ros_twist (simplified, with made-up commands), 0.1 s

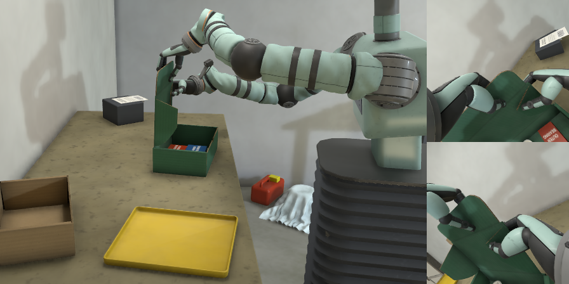R 637 -71 184, -2 99 -14, 100 2 0, 4, tips 13 33 103, 19 49 104, 3 50 104. L 639 -49 236, 14 0 -99, -99 -1 -14, 0, tips 12 -35 104, 17 -44 105, 1 -45 105. Base. Camera 307 1300 537, 13 -93 -34, -99 -15 4

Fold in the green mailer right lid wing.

right_twist: {linear: {x: 0.000, y: 0.000, z: 0.000}, angular: {x: 0.00, y: 0.00, z: 0.00}}
right_gripper: {position: 0.000}
right_thumb: {thumb_x: 0.011, thumb_y: 0.036, thumb_z: -0.030}
right_index: {index_x: -0.003, index_y: -0.030, index_z: -0.019}
right_middle: {middle_x: 0.004, middle_y: -0.018, middle_z: -0.008}
left_twist: {linear: {x: -0.007, y: -0.007, z: -0.014}, angular: {x: 0.00, y: 0.00, z: 0.00}}
left_gripper: {position: 0.000}
left_thumb: {thumb_x: -0.013, thumb_y: 0.074, thumb_z: 0.041}
left_index: {index_x: 0.002, index_y: -0.053, index_z: 0.026}
left_middle: {middle_x: -0.013, middle_y: -0.029, middle_z: 0.016}
cmd_vel: {linear: {x: 0.000, y: 0.000}, angular: {z: 0.00}}
